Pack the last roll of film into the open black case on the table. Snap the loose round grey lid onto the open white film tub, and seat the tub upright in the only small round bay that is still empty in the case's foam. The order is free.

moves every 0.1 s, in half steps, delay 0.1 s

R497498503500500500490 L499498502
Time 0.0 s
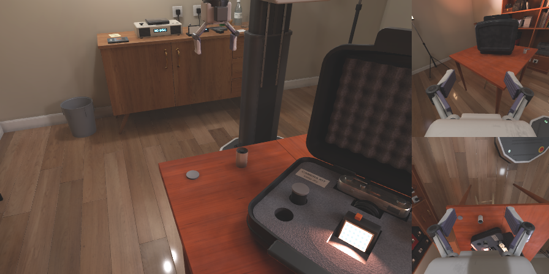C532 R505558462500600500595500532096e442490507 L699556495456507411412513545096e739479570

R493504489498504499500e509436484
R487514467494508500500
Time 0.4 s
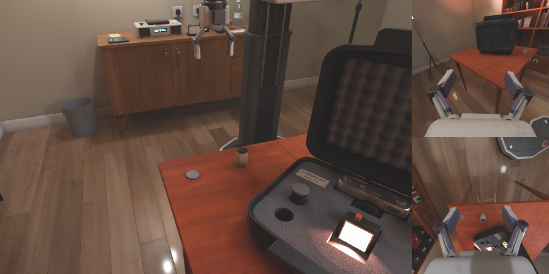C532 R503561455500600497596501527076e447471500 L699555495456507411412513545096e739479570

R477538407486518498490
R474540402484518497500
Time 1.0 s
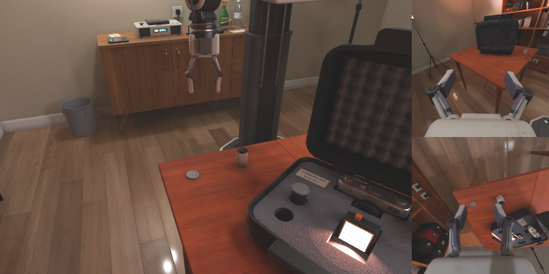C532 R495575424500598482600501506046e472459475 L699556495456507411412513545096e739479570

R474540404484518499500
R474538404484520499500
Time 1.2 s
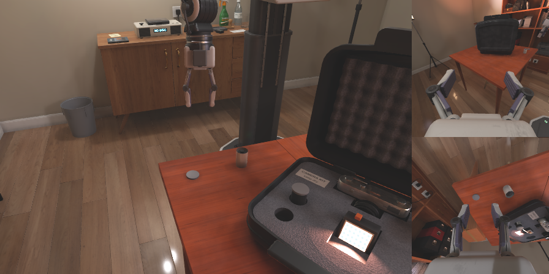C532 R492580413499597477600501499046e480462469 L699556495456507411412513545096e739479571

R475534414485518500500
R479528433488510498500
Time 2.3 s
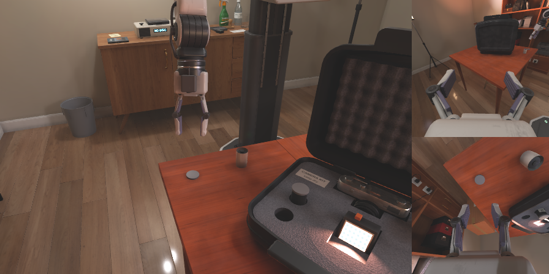C532 R488586398497595470599500490046e489470461 L699556495456507411412513545096e739479571

hold
R501498504
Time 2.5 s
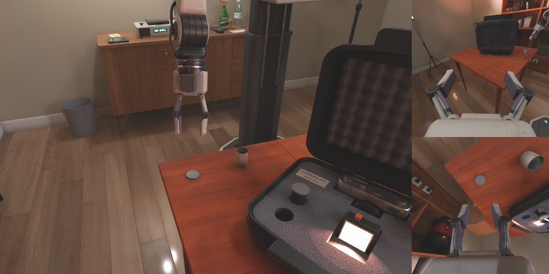C532 R488586398497595470599500490046e489470461 L699555495456507411412513545096e739479571

hold
hold
R499506504e503510497 L501506504e498508493
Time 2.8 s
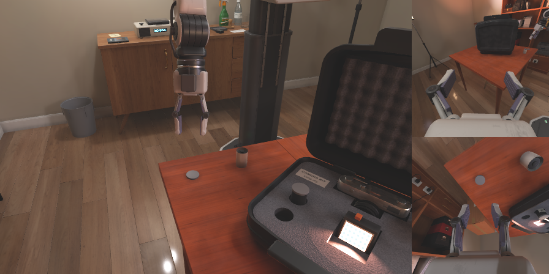C532 R488586398497595470599500490046e489470461 L699556495456507411412513545096e739479571

R499522504e503526497 L501522504e498524493
R501538503e505542497 L499538502e498538487
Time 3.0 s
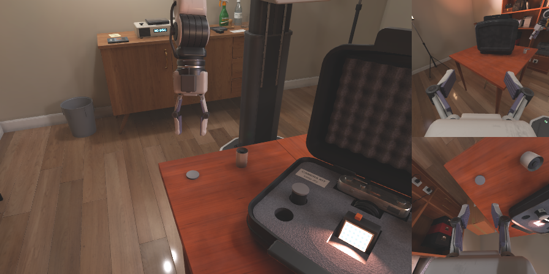C532 R488588398497595470599500490046e489473461 L700557495456507411412513545096e739482570

R501548503e508550496 L500550500e497544476
R499548502e506550495 L500550500e496546478
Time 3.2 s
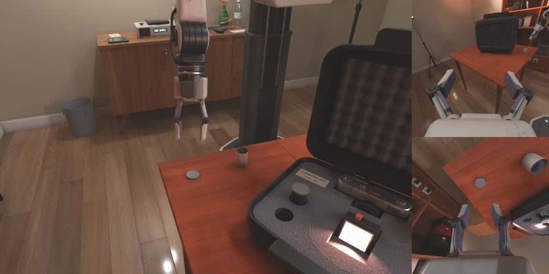C532 R488591398497595470599500490046e489475461 L700560495456507411412513545096e739484570

R499544504e503548497 L499546502e498544487
R501540504e503544499 L499540504e498542493
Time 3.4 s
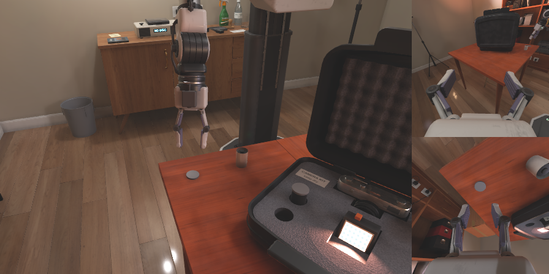C532 R488598398497595470599500490046e490483460 L700568495456507411412513545096e739491568

R501536504e503542499 L499534504e500540500
R499524504e499532502 L499524504e502534515
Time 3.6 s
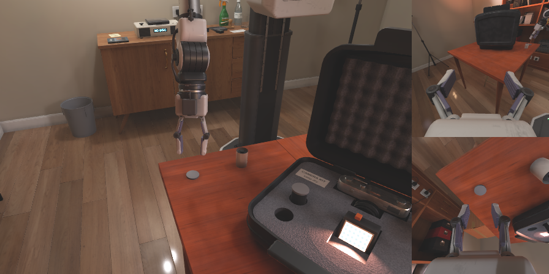C532 R488603398497595470599500490046e490487460 L700572495456507411412513545096e739496568

R499508504 Le501516511
hold
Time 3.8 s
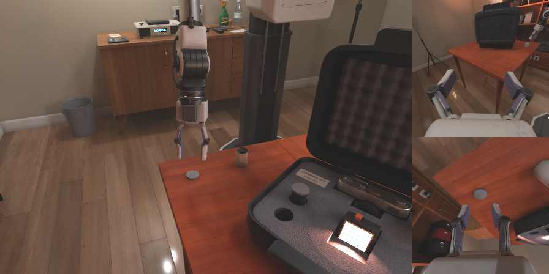C532 R488605398497595470599500490046e489489461 L699574495456507411412513545096e739498571

hold
hold
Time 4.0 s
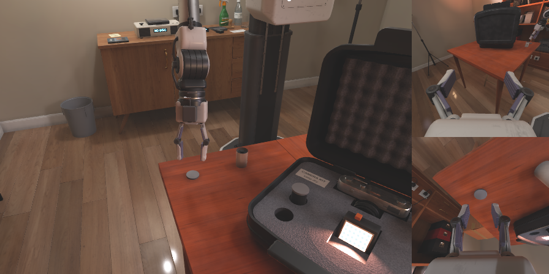C532 R488605398497595470599500490046e489489461 L699574495456507411412513545096e739498571

hold
hold
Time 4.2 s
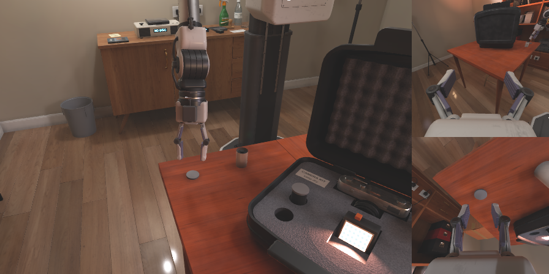C532 R488605398497595470599500490046e489489461 L699574495456507411412513545096e739498571

hold
hold
hold
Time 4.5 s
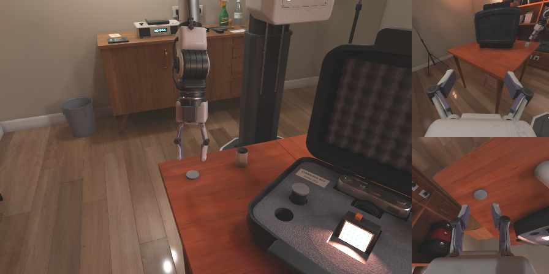C532 R488605398497595470599500490046e489489461 L699574495456507411412513545096e739498571

hold
R501498503
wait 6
R500514500
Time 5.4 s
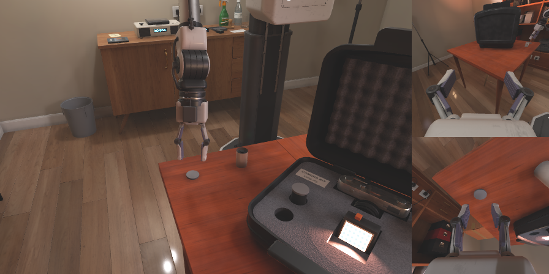C532 R488605398497595470599500490046e489489461 L699574495456507411412513545096e739498571

R499532496
R500542494
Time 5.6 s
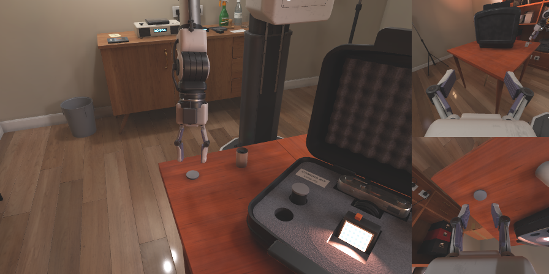C532 R488608397497595470599500490046e491492459 L700574495456507411412513545096e739498571

R500540492
R499534496
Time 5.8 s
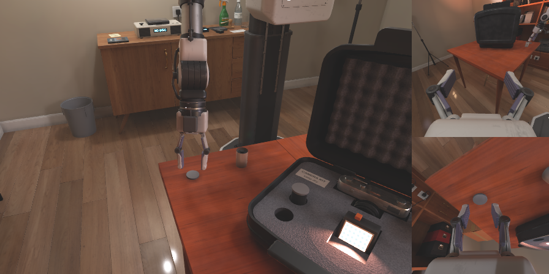C532 R488613396497595470599500490046e494496457 L700574495456507411412513545096e739498571

R497524501
R499510504
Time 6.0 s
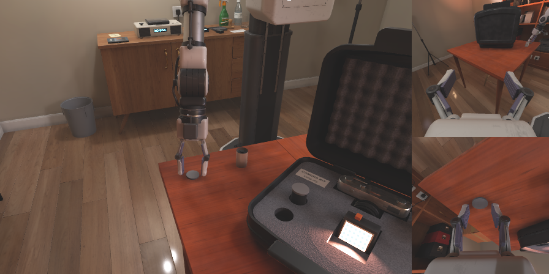C532 R488616396497595470599500490046e495499457 L699574495456507411412513545096e739498571

hold
R501498503
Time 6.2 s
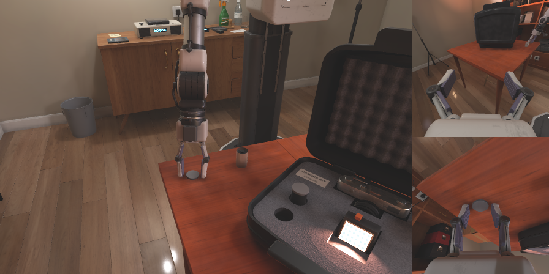C532 R488616396497595470599500490046e495499457 L699574495456507411412513545096e739498571

R501498503500500500460
R499498502500500500460
R499498502500500500460
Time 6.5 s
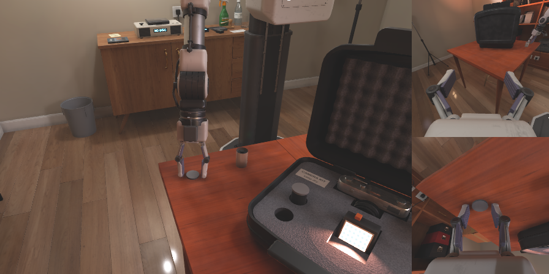C532 R488617396497595470599500490039e495499456 L700574495456507411412513545096e739498571

R499500504500500500466
hold
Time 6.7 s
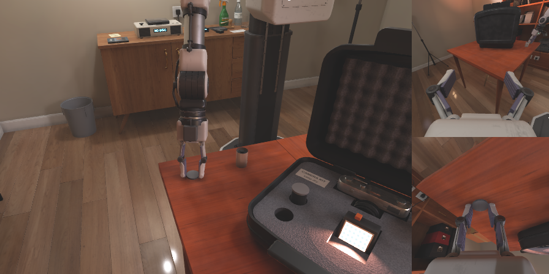C532 R488616396497595470599500490033e495499456 L700574495456507411412513545096e739498571

hold
R505476504500492500500
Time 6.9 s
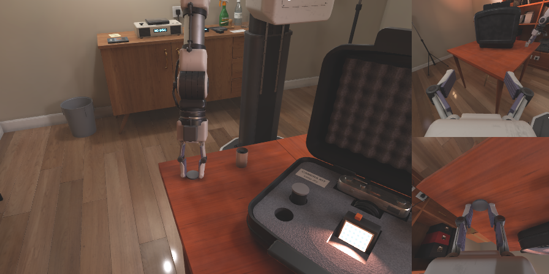C532 R488616396497595470599500490033e495499456 L700574495456507411412513545096e739498570

R508452507500482500500
R518430510500476500500
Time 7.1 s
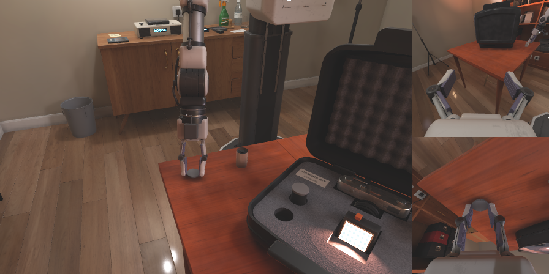C532 R489612396499595470600500496033e493495458 L699574495456507411412513545096e739498570

R531422514500474500500
R554434521500472500500
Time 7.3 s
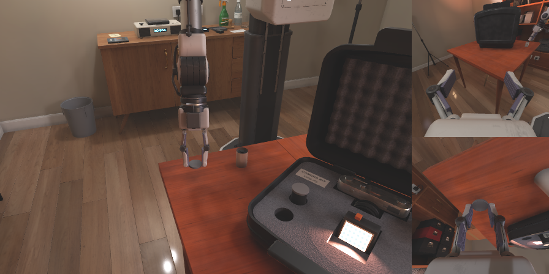C532 R492604397501595469600500506033e490488460 L699574495456507411412513545096e739498571

R577456528500470500500
R590480533501472498500
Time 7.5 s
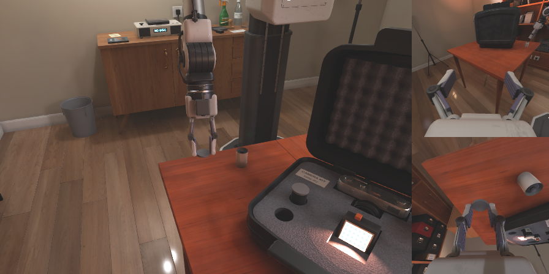C532 R499599400504595470599501517033e491483461 L699574495456507411412513545096e739498570

R592494533501472498500
R582498532501474498500
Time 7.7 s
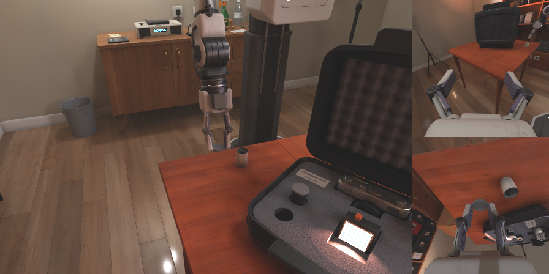C532 R509599402508595470596500527033e496480460 L700574495456507411412513545096e739498570

R568498530501476498500 L499498502
R548498526501480498500
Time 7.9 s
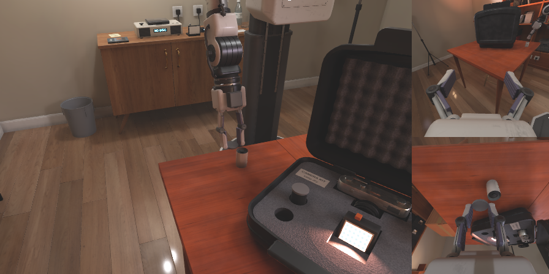C532 R517599405510595472594500535033e500479459 L700574495456507411412513545096e739498570

R528500517500486500500
R515500511500492500500
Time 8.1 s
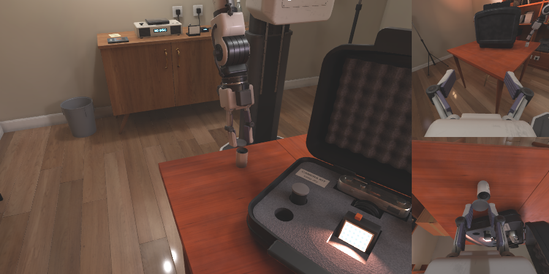C532 R520599406512595472592500540033e502478459 L700574495456507411412513545096e739498570

R506498508500496500500
R502498507
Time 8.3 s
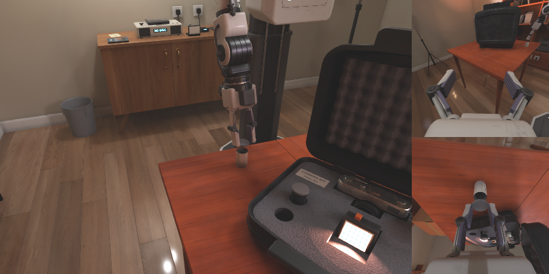C532 R521599407512595473591500542033e503478459 L700574495456507411412513545096e739498570

hold
hold
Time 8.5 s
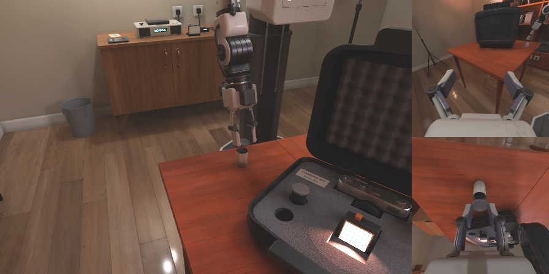C532 R521599407513595473591500542033e503478459 L700574495456507411412513545096e739498570

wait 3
R496498505
hold
hold
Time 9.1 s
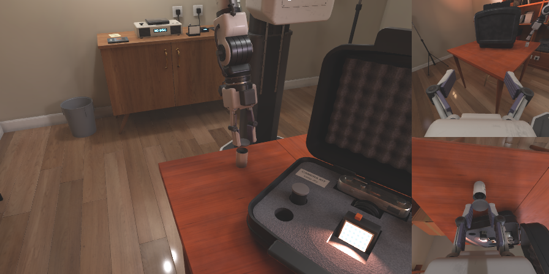C532 R521599407513595473591500542033e503478459 L700574495456507411412513545096e739498570

hold
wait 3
R499510504
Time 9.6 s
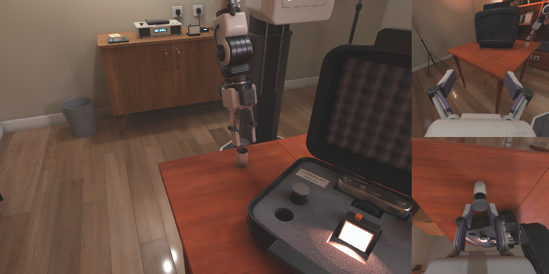C532 R521599407512595473591500542033e503478459 L700574495456507411412513545096e739498570

R499524504
R497526503
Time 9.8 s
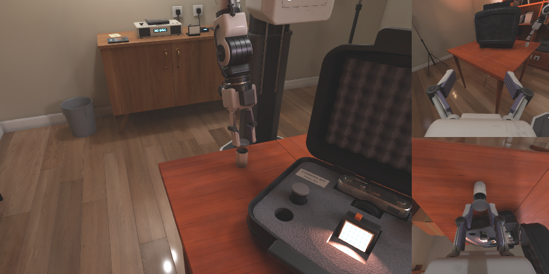C532 R521600407512595473591500542033e504480458 L700574495456507411412513545096e739498570

R499520504
R499512504
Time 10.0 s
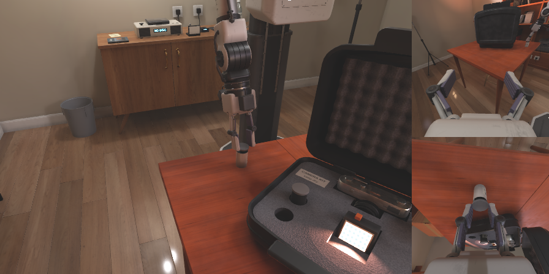C532 R521603407512595473591500542033e505482457 L700574495456507411412512545096e739498570

R498508506
R498510506
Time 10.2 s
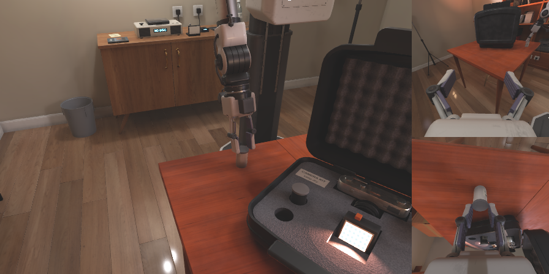C532 R521604407512595472591500542033e505482457 L700574495456507411412513545096e739498570

R498512506
R498516506
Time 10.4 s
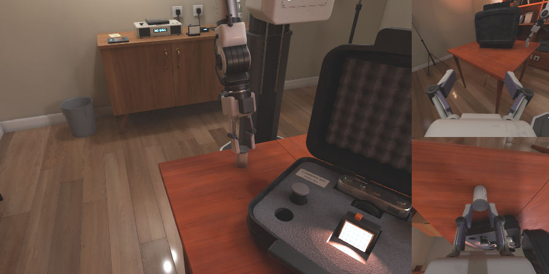C532 R521604407512595472591500542033e505483457 L700574495456507411412513545096e739498570

R498520508
hold
